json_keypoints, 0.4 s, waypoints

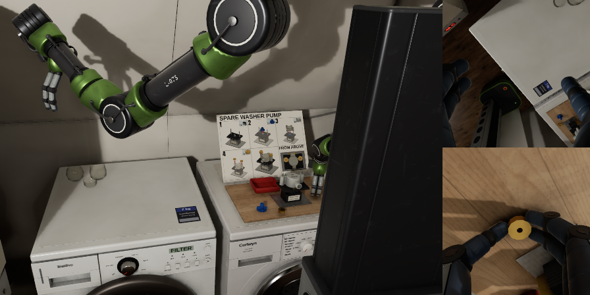R 647 -229 25, -4 4 -100, -92 39 5, 20, tips 0 -17 144, 12 19 146, -12 20 147. L 519 661 465, 10 2 -99, 81 -58 7, 108, tips 0 63 146, 12 -62 147, -12 -62 147. Base. Camera -576 375 772, 91 -15 -40, -15 -99 3
{"right": {"points": [652.6, -232.9, 144.5, 665.7, -236.3, 23.6, 629.0, -220.8, 25.8], "thumb": [0.0, -17.2, 144.2], "index": [11.5, 19.0, 145.9], "middle": [-11.5, 20.5, 146.8]}, "left": {"points": [506.5, 658.3, 584.2, 571.1, 624.1, 469.5, 467.0, 698.0, 460.3], "thumb": [0.0, 63.3, 145.8], "index": [11.5, -61.8, 146.9], "middle": [-11.5, -61.8, 146.9]}, "base": [0.0, 0.0, 0.000]}

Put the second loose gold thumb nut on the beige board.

{"right": {"points": [652.6, -233.7, 188.5, 672.3, -239.7, 67.1, 622.0, -218.4, 70.3], "thumb": [0.0, -26.0, 145.5], "index": [11.5, 25.8, 147.0], "middle": [-11.5, 25.7, 146.9]}, "left": {"points": [518.3, 549.3, 574.2, 571.6, 524.9, 459.1, 494.9, 580.9, 451.2], "thumb": [0.0, 45.8, 145.9], "index": [11.5, -44.4, 146.9], "middle": [-11.5, -44.4, 146.9]}, "base": [0.0, 0.1, 0.001]}
